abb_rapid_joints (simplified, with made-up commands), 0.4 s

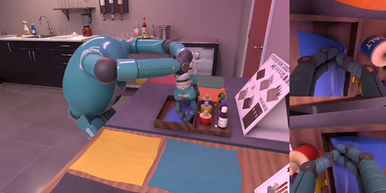R joints 103 78 -73 97 89 -79 -136, 579 -294 43, 17 0 -99, -99 0 -17, 0, tips 0 -4 145, 12 4 147, -12 1 145. L joints 120 18 -77 63 -96 86 71, 571 -111 42, 17 0 -99, 99 1 17, 0, tips 0 4 142, 12 -6 145, -12 -7 146. Torso joints 378. Base. Camera 665 -1117 485, -30 87 -38, 95 32 -2
T_ROB_R: MoveAbsJ [103.4,77.8,-72.9,96.9,89.2,-79.3,-135.9], v10, fine, tool0;
T_ROB_R: g_MoveTo 0.0;
T_ROB_R: Set_thumb [0.0,-3.9,144.8];
T_ROB_R: Set_index [11.5,4.1,147.1];
T_ROB_R: Set_middle [-11.5,0.6,144.9];
T_ROB_L: MoveAbsJ [120.3,17.9,-76.6,62.6,-96.2,86.1,71.1], v10, fine, tool0;
T_ROB_L: g_MoveTo 0.0;
T_ROB_L: Set_thumb [0.0,4.4,142.4];
T_ROB_L: Set_index [11.5,-6.3,145.1];
T_ROB_L: Set_middle [-11.5,-7.2,145.8];
Set_torso [378.5];
Set_base [0.0,0.0,0.0];

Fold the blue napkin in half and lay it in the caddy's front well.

T_ROB_R: MoveAbsJ [107.5,75.7,-71.1,91.0,93.4,-86.8,-139.3], v100, fine, tool0;
T_ROB_R: Set_thumb [0.0,25.0,124.6];
T_ROB_R: Set_index [11.5,-20.5,132.8];
T_ROB_R: Set_middle [-11.5,-18.8,133.2];
T_ROB_L: MoveAbsJ [123.1,16.5,-74.2,55.2,-92.2,89.8,65.5], v100, fine, tool0;
T_ROB_L: Set_thumb [0.0,-9.6,134.4];
T_ROB_L: Set_index [11.5,5.4,139.9];
T_ROB_L: Set_middle [-11.5,6.8,139.4];
Set_base [0.1,0.0,0.0];
